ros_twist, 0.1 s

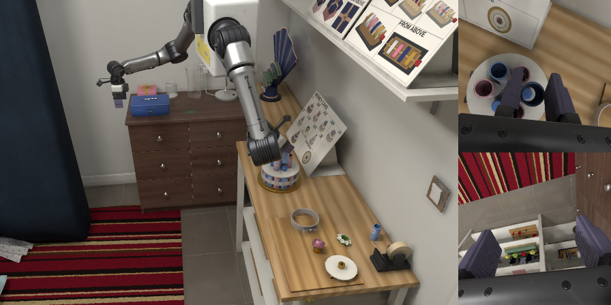R 432 -446 241, 0 0 -100, -24 -97 0, 94. L -240 170 207, -74 -7 -67, -10 100 1, 30. Base. Camera 435 1455 1098, -25 -80 -54, -95 30 0

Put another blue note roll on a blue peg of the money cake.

right_twist: {linear: {x: 0.000, y: 0.000, z: 0.000}, angular: {x: 0.00, y: 0.00, z: 0.00}}
right_gripper: {position: 0.094}
left_twist: {linear: {x: 0.002, y: 0.002, z: -0.091}, angular: {x: 0.00, y: 0.00, z: 0.00}}
left_gripper: {position: 0.023}
cmd_vel: {linear: {x: 0.000, y: 0.000}, angular: {z: 0.00}}
